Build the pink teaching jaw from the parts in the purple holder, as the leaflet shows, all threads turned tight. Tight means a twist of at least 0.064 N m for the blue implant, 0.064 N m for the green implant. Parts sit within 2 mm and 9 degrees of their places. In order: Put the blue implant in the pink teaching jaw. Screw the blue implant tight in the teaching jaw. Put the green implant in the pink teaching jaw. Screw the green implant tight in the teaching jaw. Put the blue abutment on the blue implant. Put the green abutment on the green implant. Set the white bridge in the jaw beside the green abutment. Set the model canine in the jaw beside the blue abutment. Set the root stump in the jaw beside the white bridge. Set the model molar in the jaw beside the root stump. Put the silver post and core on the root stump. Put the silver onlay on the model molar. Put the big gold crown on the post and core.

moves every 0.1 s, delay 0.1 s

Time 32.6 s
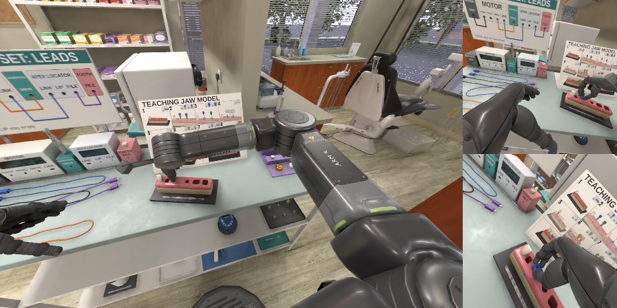C542 R449604338499600500463500593008t516535624i524558625m506558624r490542556l478541551e540550331 L408581285557571541558500419096t515512623i521394624m504394625r487393622l472396602e378548168 E479539

R502499503500559499500t500514495i498494498e447501484
R502500502500560499500t500514495m500498499e447491480
R503500502500560499500e449493478
R503499502500559499500e453497476
R503500502500559499500e455493473
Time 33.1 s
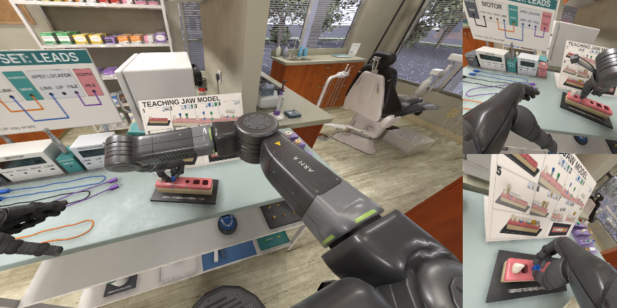C542 R449604339499600500556501583008t514534624i523557625m506557624r490542556l478541551e517549324 L408581285558571541558500419096t515512623i521394624m504394625r487393622l472396602e378548169 E479539

R503499501499557499500t501513496i499496499e458487471
R503499501500540499500t501505499i500499500m500499500e470488477
R503498501500519500500t501500500i500501500m500501500
Rt501499500i500502500m500501500
Rt501499500i500503500m500502500
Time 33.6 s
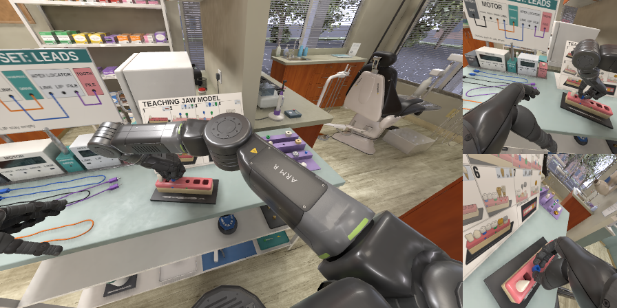C542 R450603339500600501594500533011t513532624i523557625m506558624r490542556l478541551e502545314 L409581285557571541558500419096t515512623i521394624m504394625r487393622l472396602e378548169 E479539

Rt501499499i500503500m500503500
Ri500503500
Rt502501499
R501500499499497500500i500501500
R502501499499480500500e511500509
